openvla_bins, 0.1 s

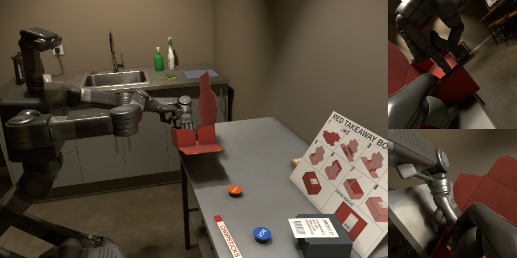R -92 -20 1517, 36 86 35, 84 -47 28, 0, tips 21 45 80, 17 48 125, 6 44 74, -10 40 66, -23 38 60. L -40 54 1542, 8 99 -9, -4 9 99, 2, tips 17 -44 121, 21 -62 126, 4 -61 125, -12 -61 121, -28 -59 109. Base. Camera 1530, -3 -92 -40

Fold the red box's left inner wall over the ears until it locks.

128 118 126 129 129 130 1 128 128 128 128 128 128 128 128 128 128 128 128 128 128 128 128 128 128 128 128 128 0 128 128 128 128 128 128 128 128 128 128 128 128 128 128 128 128 128 128
